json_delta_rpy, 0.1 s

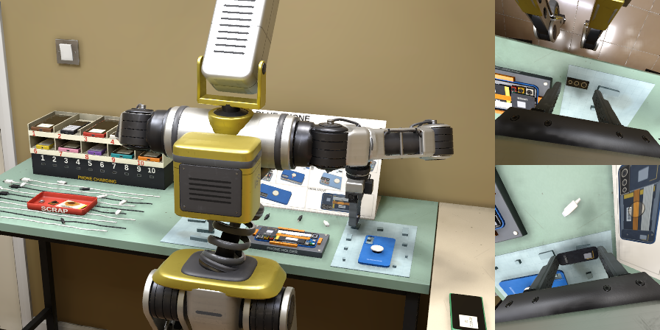R 432 -260 43, 0 0 -100, 100 -4 0, 74. L 238 72 51, 0 0 -100, 4 100 0, 60. Base. Camera -1453 -405 871, 91 22 -34, 24 -97 1

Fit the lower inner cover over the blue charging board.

{"right": {"position": {"x": -16.3, "y": 10.5, "z": 7.7}, "grip": 0.64}}
